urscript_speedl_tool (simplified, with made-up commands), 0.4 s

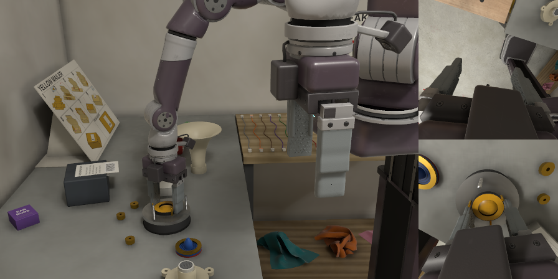R -118 530 957, 0 100 -1, -87 0 49, 56. L 109 204 451, 1 100 0, -10 0 100, 94. Base. Camera 1399, -1 36 93, 100 3 0

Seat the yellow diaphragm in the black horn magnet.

right: speedl(in_tool([-0.002, -0.001, -0.001, 0.00, 0.00, 0.00]), a=5)
right: rq_move(70)
left: speedl(in_tool([-0.001, 0.000, 0.000, 0.00, 0.00, 0.00]), a=5)
left: rq_move(0)
set_base([0.000, 0.000, 0.000])
